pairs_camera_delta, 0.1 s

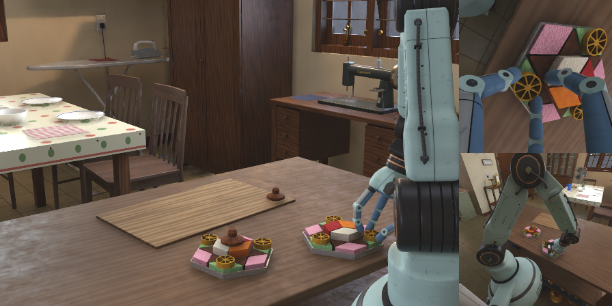R 321 176 1313, -37 91 16, -62 -37 69, 37, tips 0 -29 146, 19 11 145, -24 15 147. Base. Camera 551, -1 -97 -25

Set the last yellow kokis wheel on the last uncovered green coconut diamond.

position x=-1 y=-1 z=+0 grip=+2 thumb thumb_x=+0 thumb_y=-2 thumb_z=+0 index index_x=+2 index_y=+1 index_z=+0 middle middle_x=-2 middle_y=+1 middle_z=+0 | base forward=+0 left=+0 turn_left=+0.0
